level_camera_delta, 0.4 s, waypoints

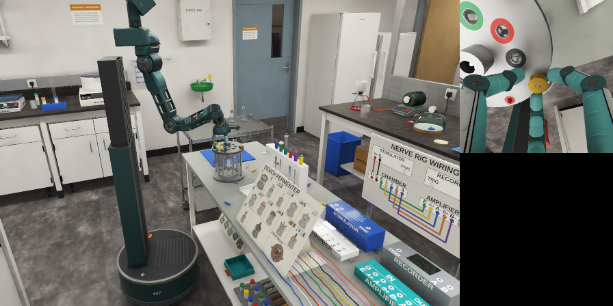R -55 668 1681, 0 100 0, -47 0 -88, 35, tips 0 -26 152, 22 13 152, -22 13 152. Base. Camera 875, -1 38 92, 100 2 0

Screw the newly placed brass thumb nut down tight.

R501501500500500500499t500500500i500500500m500500500
